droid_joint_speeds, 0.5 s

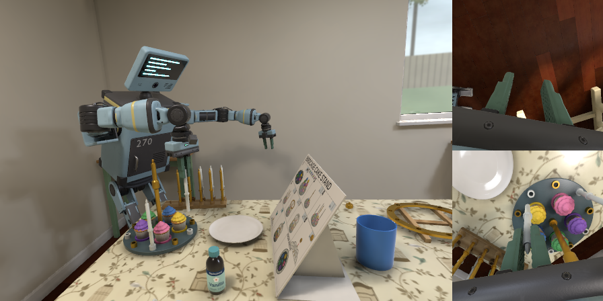R joints 122 30 -99 67 -80 90 40, 618 -233 238, -2 1 -100, -6 -100 0, 10. L joints 106 79 -89 62 88 -77 -107, 448 708 153, 8 9 -99, 100 -1 8, 40. Torso joints 433. Base. Camera 1247 -778 470, -61 77 -19, 79 61 -6

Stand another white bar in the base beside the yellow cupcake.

[-0.18, -0.02, -0.02, -0.15, -0.06, -0.16, -0.14, 1.00, 0.00, 0.00, 0.00, 0.00, 0.00, 0.00, 0.00, 0.64, 0.000, 0.000, 0.000, 0.000]
